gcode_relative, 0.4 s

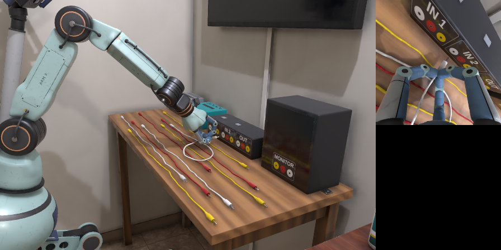R 599 -118 30, 64 2 -77, 22 -96 15, 0, tips 0 -9 133, 5 3 131, -7 7 134. Base. Camera 45 -1046 436, 42 85 -31, 90 -44 1

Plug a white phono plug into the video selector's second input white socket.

G91 G1 X8.4 Y0.0 Z3.2 A0.0 B-1.3 C0.0 S3.5
